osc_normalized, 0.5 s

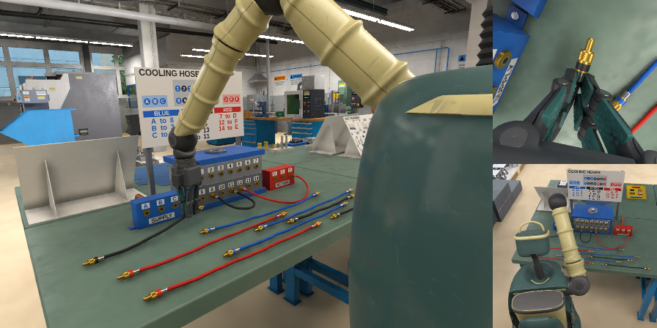R 762 -154 55, 1 -3 -100, -100 -4 -1, 9. Base. Camera 73 458 391, 59 -78 -21, -80 -59 -3

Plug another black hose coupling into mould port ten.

[-0.130, -0.410, 0.171, -0.006, 0.012, 0.767, 1.00, 0.000, 0.000, 0.000]
